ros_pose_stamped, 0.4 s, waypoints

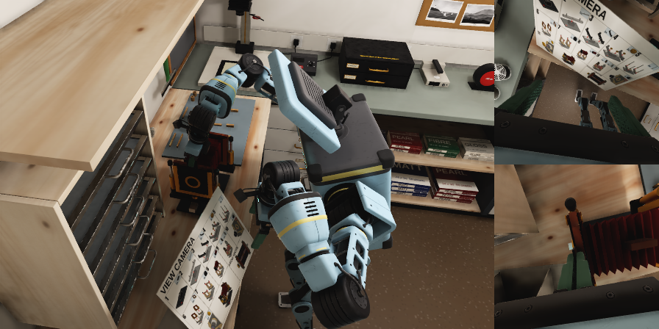R 521 -62 273, 23 -6 -97, -27 -96 0, 3. L 317 289 353, 26 0 -97, 0 -100 0, 110. Base. Camera 388 923 1175, -5 -73 -68, -100 4 3
right_pose: {position: {x: 0.5213, y: -0.0623, z: 0.2733}, orientation: {x: 0.983, y: -0.134, z: 0.121, w: 0.015}}
right_gripper: {position: 0.0028}
left_pose: {position: {x: 0.3170, y: 0.2890, z: 0.3529}, orientation: {x: 0.991, y: -0.001, z: 0.131, w: 0.001}}
left_gripper: {position: 0.1100}
base: {forward: 0.0000, left: 0.0000, turn_left: 0.000}

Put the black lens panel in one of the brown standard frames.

right_pose: {position: {x: 0.5208, y: -0.0617, z: 0.2696}, orientation: {x: 0.984, y: -0.130, z: 0.122, w: 0.014}}
right_gripper: {position: 0.0033}
left_pose: {position: {x: 0.3170, y: 0.2889, z: 0.3527}, orientation: {x: 0.991, y: -0.001, z: 0.131, w: 0.001}}
base: {forward: 0.0001, left: 0.0000, turn_left: 0.000}
